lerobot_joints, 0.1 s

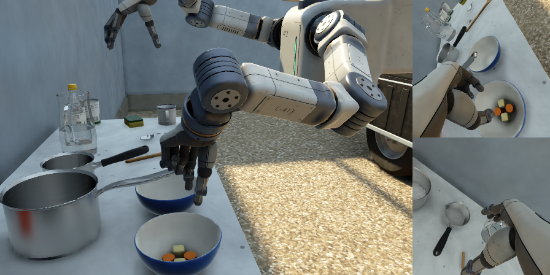R joints 104 12 -71 79 65 -98 61, 517 9 373, 0 0 -100, 100 0 0, 96, tips 15 -12 123, 21 106 124, 4 106 125, -13 107 122, -28 104 102. L joints 34 60 -5 66 92 -103 -89, 412 410 152, 9 0 -100, -20 98 -2, 21, tips 15 -22 124, 15 -72 125, 6 -43 74, -10 -40 66, -22 -39 59. Torso joints 530. Camera 461 919 403, -13 -94 -30, -99 14 -1
{"right_j1.pos": 103.6, "right_j2.pos": 12.3, "right_j3.pos": -71.0, "right_j4.pos": 79.4, "right_j5.pos": 64.8, "right_j6.pos": -98.3, "right_j7.pos": 61.5, "right_grip.pos": 100, "right_thumb_x.pos": 14.9, "right_thumb_y.pos": -12.0, "right_thumb_z.pos": 123.1, "right_index_x.pos": 21.1, "right_index_y.pos": 105.6, "right_index_z.pos": 124.2, "right_middle_x.pos": 3.9, "right_middle_y.pos": 106.3, "right_middle_z.pos": 125.3, "right_ring_x.pos": -12.6, "right_ring_y.pos": 106.7, "right_ring_z.pos": 121.6, "right_little_x.pos": -28.2, "right_little_y.pos": 104.3, "right_little_z.pos": 102.2, "left_j1.pos": 33.7, "left_j2.pos": 59.5, "left_j3.pos": -5.0, "left_j4.pos": 65.5, "left_j5.pos": 92.0, "left_j6.pos": -102.7, "left_j7.pos": -89.1, "left_grip.pos": 22, "left_thumb_x.pos": 14.7, "left_thumb_y.pos": -21.6, "left_thumb_z.pos": 124.3, "left_index_x.pos": 15.0, "left_index_y.pos": -71.9, "left_index_z.pos": 125.4, "left_middle_x.pos": 6.2, "left_middle_y.pos": -43.4, "left_middle_z.pos": 74.0, "left_ring_x.pos": -10.1, "left_ring_y.pos": -40.3, "left_ring_z.pos": 65.7, "left_little_x.pos": -21.5, "left_little_y.pos": -39.2, "left_little_z.pos": 59.3, "t1.pos": 530.4}

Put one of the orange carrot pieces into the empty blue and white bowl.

{"right_j1.pos": 103.6, "right_j2.pos": 12.3, "right_j3.pos": -71.0, "right_j4.pos": 79.4, "right_j5.pos": 64.8, "right_j6.pos": -98.3, "right_j7.pos": 61.4, "right_grip.pos": 100, "right_thumb_x.pos": 14.9, "right_thumb_y.pos": -12.0, "right_thumb_z.pos": 123.1, "right_index_x.pos": 21.1, "right_index_y.pos": 105.6, "right_index_z.pos": 124.3, "right_middle_x.pos": 3.9, "right_middle_y.pos": 106.3, "right_middle_z.pos": 125.3, "right_ring_x.pos": -12.6, "right_ring_y.pos": 106.7, "right_ring_z.pos": 121.6, "right_little_x.pos": -28.2, "right_little_y.pos": 104.3, "right_little_z.pos": 102.2, "left_j1.pos": 40.4, "left_j2.pos": 56.2, "left_j3.pos": -10.9, "left_j4.pos": 57.1, "left_j5.pos": 88.6, "left_j6.pos": -106.5, "left_j7.pos": -101.5, "left_grip.pos": 22, "left_thumb_x.pos": 14.7, "left_thumb_y.pos": -21.2, "left_thumb_z.pos": 124.5, "left_index_x.pos": 14.7, "left_index_y.pos": -72.1, "left_index_z.pos": 125.4, "left_middle_x.pos": 6.1, "left_middle_y.pos": -43.4, "left_middle_z.pos": 74.1, "left_ring_x.pos": -10.2, "left_ring_y.pos": -40.3, "left_ring_z.pos": 65.8, "left_little_x.pos": -21.2, "left_little_y.pos": -39.3, "left_little_z.pos": 59.4, "t1.pos": 530.4}
